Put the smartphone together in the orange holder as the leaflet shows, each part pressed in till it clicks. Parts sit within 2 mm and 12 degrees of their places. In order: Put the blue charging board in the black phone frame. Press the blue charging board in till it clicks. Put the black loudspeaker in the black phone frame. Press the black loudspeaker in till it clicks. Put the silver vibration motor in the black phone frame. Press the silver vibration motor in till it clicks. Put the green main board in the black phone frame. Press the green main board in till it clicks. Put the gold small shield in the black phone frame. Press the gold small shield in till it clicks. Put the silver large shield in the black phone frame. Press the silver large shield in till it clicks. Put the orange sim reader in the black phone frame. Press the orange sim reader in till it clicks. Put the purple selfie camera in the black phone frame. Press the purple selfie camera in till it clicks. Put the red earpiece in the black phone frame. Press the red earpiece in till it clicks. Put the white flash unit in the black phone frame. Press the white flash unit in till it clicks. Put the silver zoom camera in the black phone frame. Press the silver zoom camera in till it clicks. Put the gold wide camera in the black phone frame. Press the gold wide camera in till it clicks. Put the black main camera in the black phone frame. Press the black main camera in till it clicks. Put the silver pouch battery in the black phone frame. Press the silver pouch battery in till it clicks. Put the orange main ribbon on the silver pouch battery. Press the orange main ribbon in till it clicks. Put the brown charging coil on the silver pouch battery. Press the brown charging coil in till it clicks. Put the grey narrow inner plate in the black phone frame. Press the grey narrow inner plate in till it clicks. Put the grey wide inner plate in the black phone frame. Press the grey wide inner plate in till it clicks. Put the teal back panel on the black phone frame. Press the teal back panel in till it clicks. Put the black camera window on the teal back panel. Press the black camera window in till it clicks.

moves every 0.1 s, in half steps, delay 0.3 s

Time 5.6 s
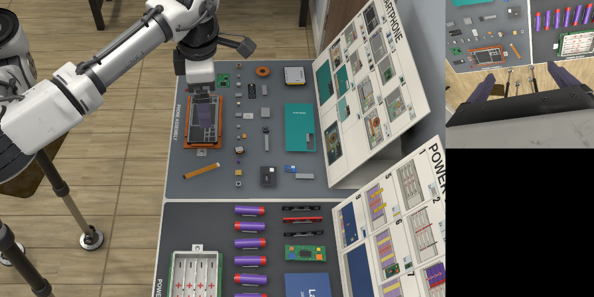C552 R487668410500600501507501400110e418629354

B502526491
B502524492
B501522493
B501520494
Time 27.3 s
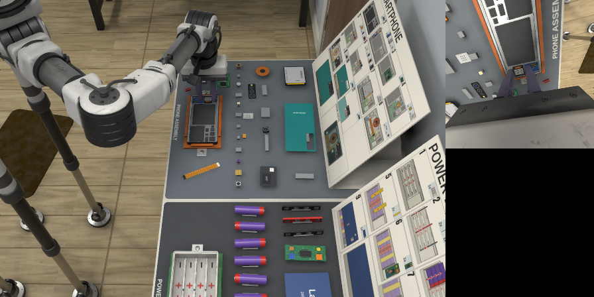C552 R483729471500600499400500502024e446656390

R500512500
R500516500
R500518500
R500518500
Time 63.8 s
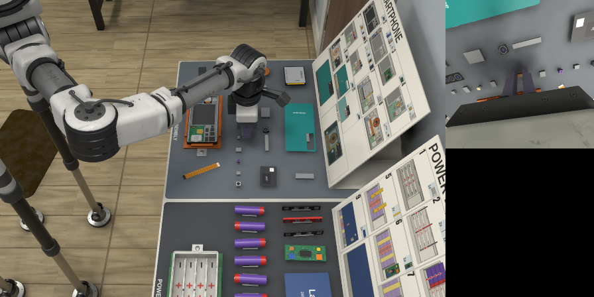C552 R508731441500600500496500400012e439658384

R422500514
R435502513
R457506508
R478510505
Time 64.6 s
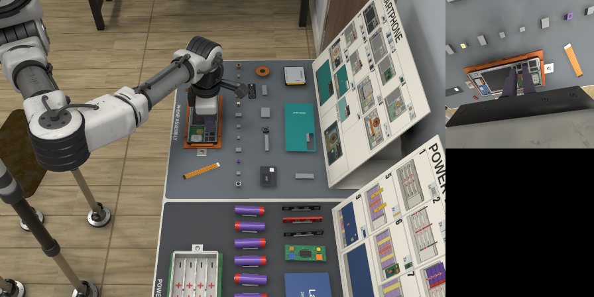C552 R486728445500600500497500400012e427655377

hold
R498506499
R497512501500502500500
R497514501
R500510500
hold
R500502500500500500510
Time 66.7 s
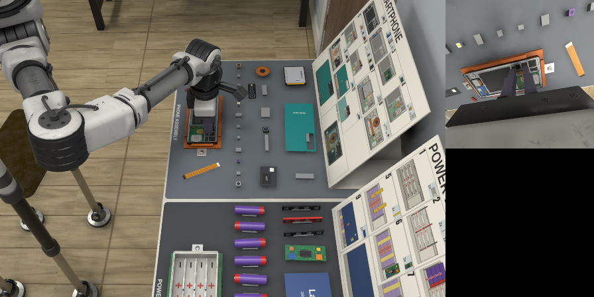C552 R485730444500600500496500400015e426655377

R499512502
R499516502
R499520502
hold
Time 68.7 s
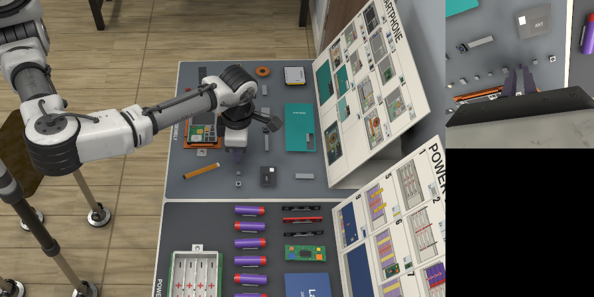C552 R503728421499600500492500400015e425656376

hold
hold
R500504500500502500500
R502508501
R502512501
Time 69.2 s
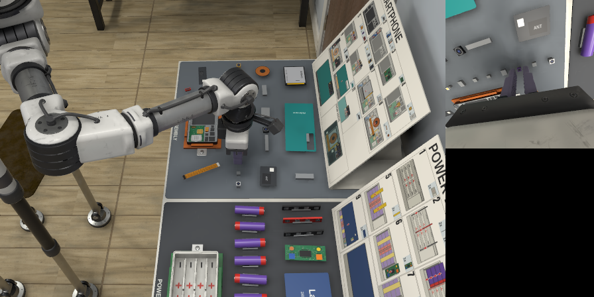C552 R503729420499600500492500400015e426656376

R500512500
R500508500
R500504500
hold
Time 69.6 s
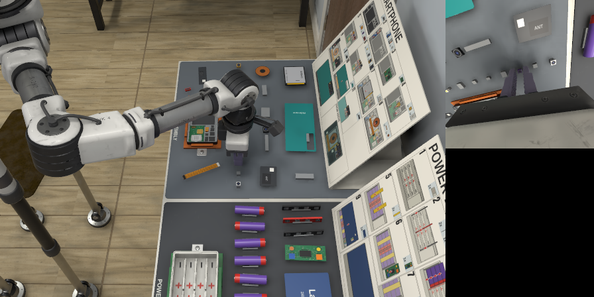C552 R503731420499600500491500400015e426658376

R500500500500500500492
hold
hold
hold
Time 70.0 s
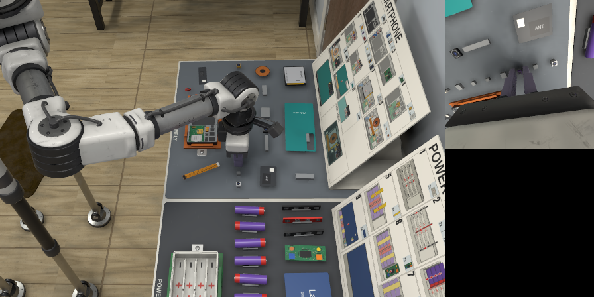C552 R503731420499600500491500400015e426658376

R500500500500500500497
hold
hold
R497488501
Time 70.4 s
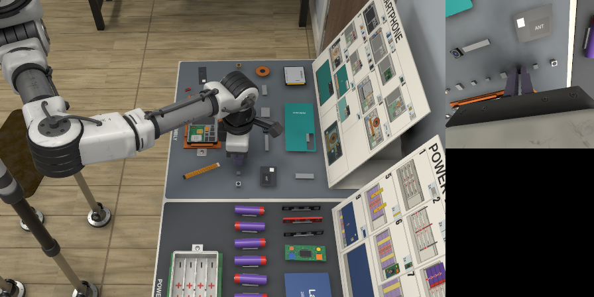C552 R503731420499600500491500400007e426658376

R493478507
R477478525500498500500
R458484547500496500500
R443492563500494500500e487488494
R436498570500494500500e492486497
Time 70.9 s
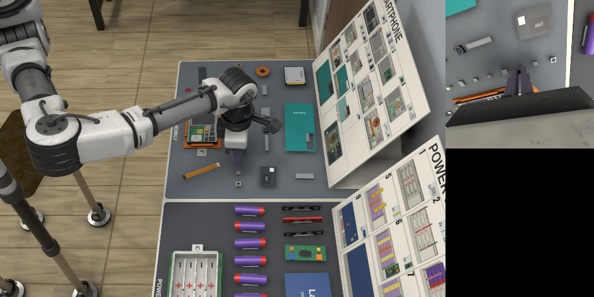C552 R502728421500600500491500400007e425657376

R441500566500494500500e499488502
R451502554
R467506536502496501500
R483510520
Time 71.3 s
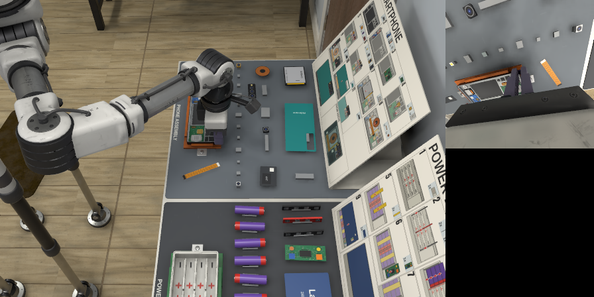C552 R490727435500600500495500400007e423654375

R493508507
hold
hold
hold
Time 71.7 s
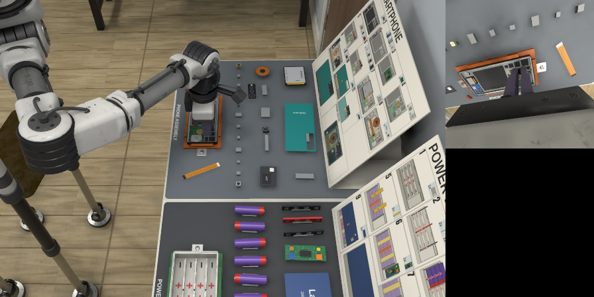C552 R484728441500600500498500400007e424655376

hold
R500506500
R499510502
R499510502
R500506500
R500504500
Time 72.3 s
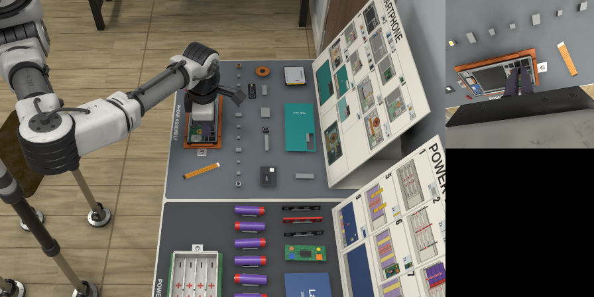C552 R484729441500600500498500400007e424655375

R500502500500500500503
hold
hold
hold
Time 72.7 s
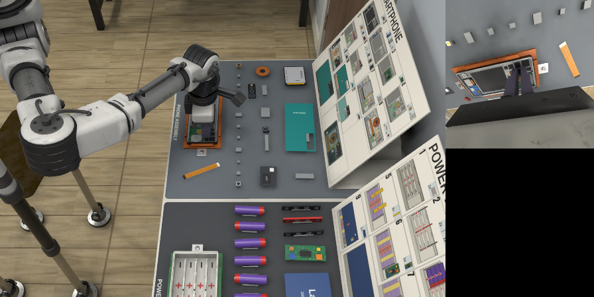C552 R484731441500600500498500400007e424656375

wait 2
R500494500
R500490500
R500492507
R499500513
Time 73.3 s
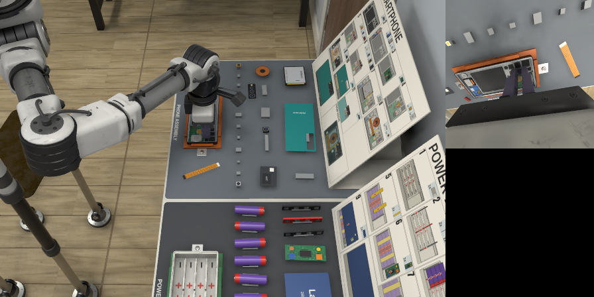C552 R484731441500600500498500400010e424656375

R500506512
R500508504
R500510500
R500512500
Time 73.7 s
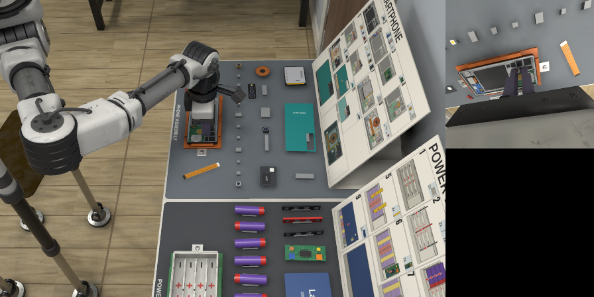C552 R484730443500600500498500400010e425656376

R501516498
R501520498
hold
hold
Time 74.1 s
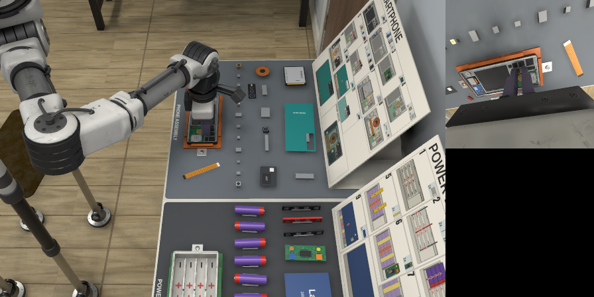C552 R484730444500600500498500400010e425656376

R500516500
R500502500e498494499
R500488500500500500506
R496480509500498500500
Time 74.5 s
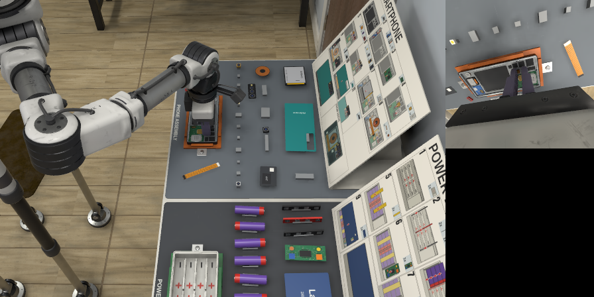C552 R484731444500600500498500400010e426656376

R492480523500494500500
R484490547500488500500
R478496571500484500500e539494521
R471500589500480500500e553496529
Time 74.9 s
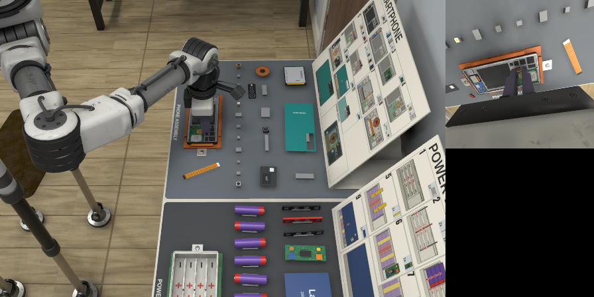C552 R483728445500600500499500400010e426654376

R470500595500478500500e564502541
R469500596502476501500e567504548
R470500595502476501500e566500552
R474500585500480500500e562506552
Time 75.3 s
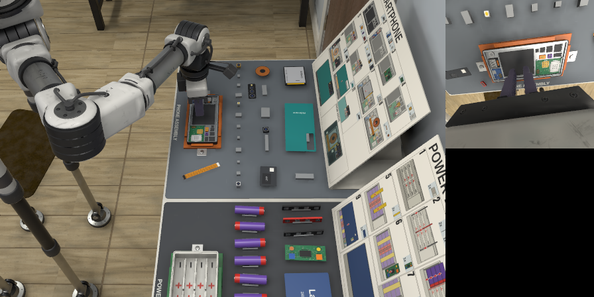C552 R478727460500600499511499401016e434653381

R479502570500484500500e550506544
R485508545503490499500
R492512523
R497510508500498500500
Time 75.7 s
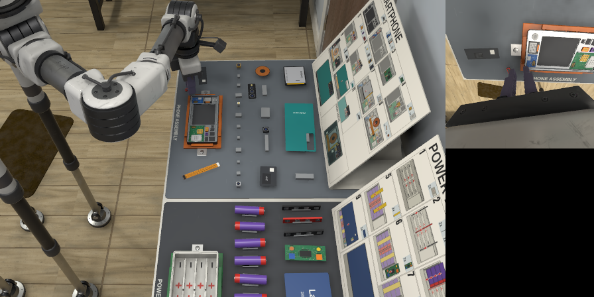C552 R472727481500600499528500404016e450654394

hold
hold
hold
R500500500
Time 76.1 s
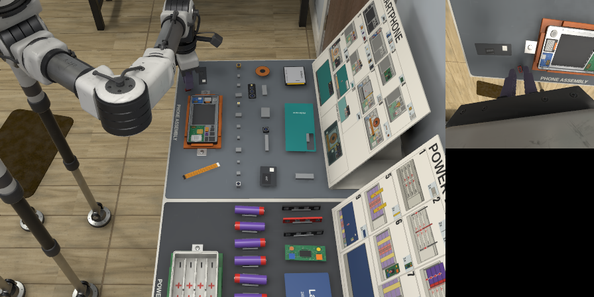C552 R471729484500600500530500405016e452656396

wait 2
R500510500
R500518500
R500520500
R500516500
R500512500
hold
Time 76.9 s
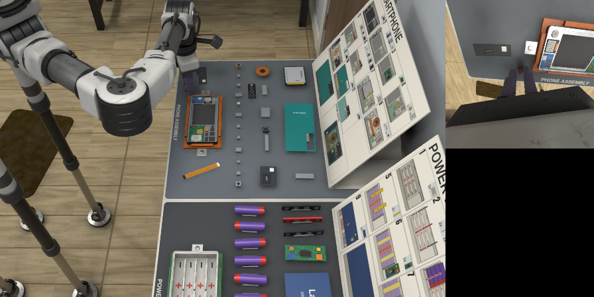C552 R471731484500600500530500405016e452657396

hold
R500500500500500500491
hold
hold
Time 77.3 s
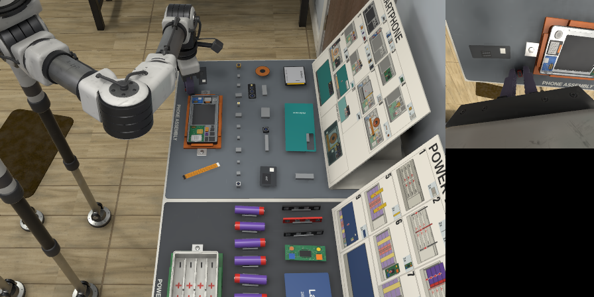C552 R471733484500600500530500405016e453658397

hold
hold
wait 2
R500500500500500500497
R500500500500500500505
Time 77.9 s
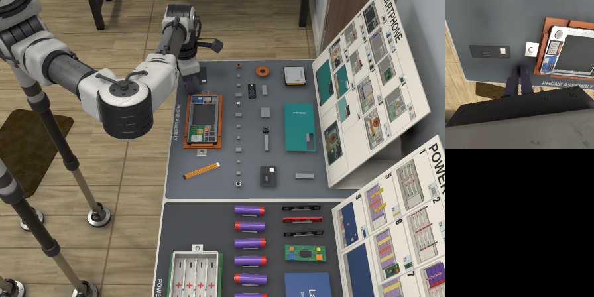C552 R471734484500600500530500405007e453658397

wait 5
R500486500
R502474494500496500500
R506470475500480500500
R513474454500464500500e464480467
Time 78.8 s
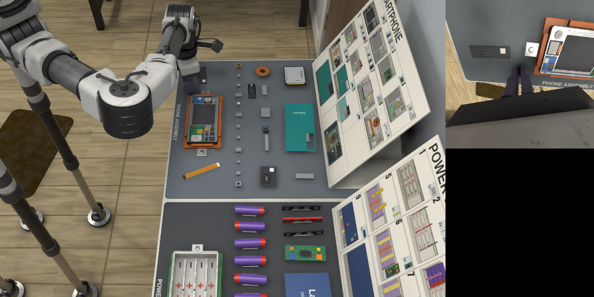C552 R471734484500600500530500405007e453658397

R518484438500452500500e453486458
R521494428502444501500e446494455
R520500425502440501500e443496456
R521500423500440500500e443496459
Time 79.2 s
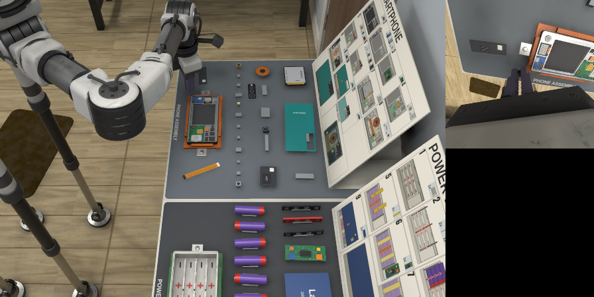C552 R473727477500600500547500412007e446654390

R521500423498440499500
R523500424498440499500
R522500426500440500500
R522500426500442500500
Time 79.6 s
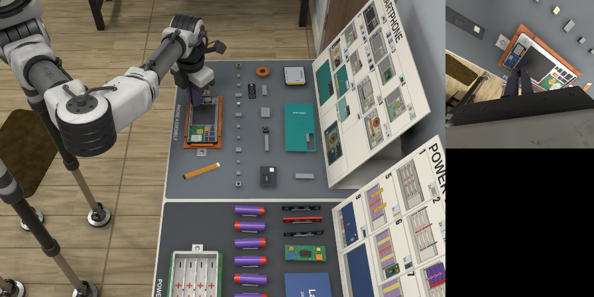C552 R476727463500600501576501435007e436654383

R517500433500448500500
R514502445500456500500e472496489
R509506463498468499500
R507510478498482499500
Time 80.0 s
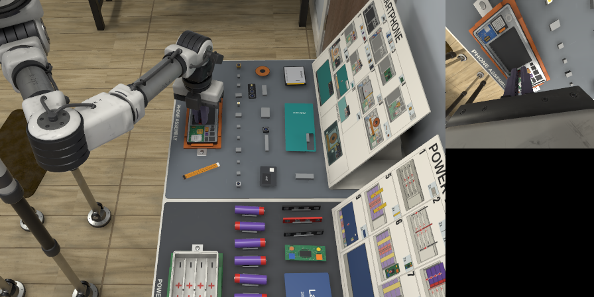C552 R481727447500600501596500473007e426655376

hold
hold
hold
hold
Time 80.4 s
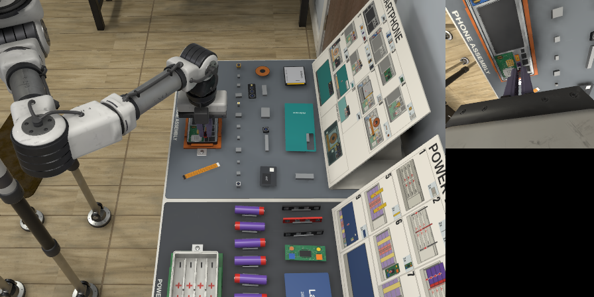C552 R483728439500600500600500497007e421655374

hold
R500506500
R500510500
R500510500
R500508500
hold
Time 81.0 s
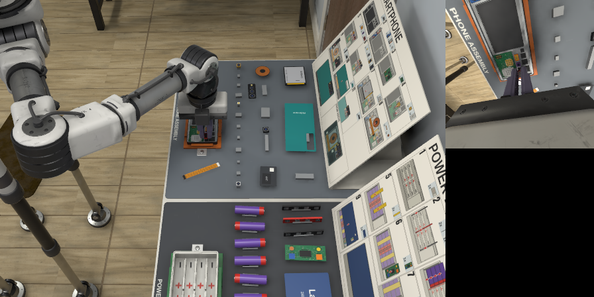C552 R484729438500600500600500497007e421656374

R500502500500498500510
R500502500500498500503
hold
hold
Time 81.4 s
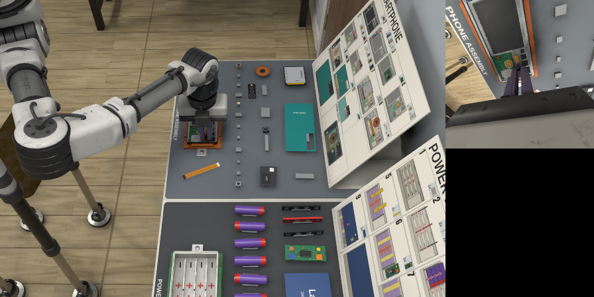C552 R484730438500600500600500497007e421656374

hold
hold
hold
hold
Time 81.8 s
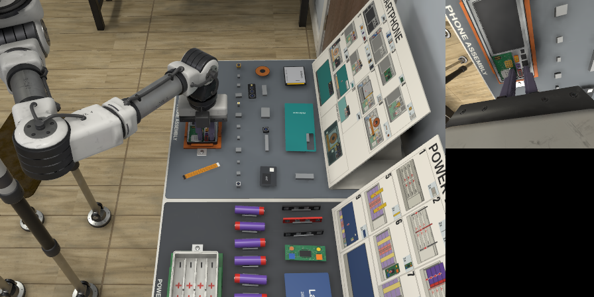C552 R484731438500600500600500498017e421657374

hold
R500496500
R498492499
R492492497
R486498496
R488504497
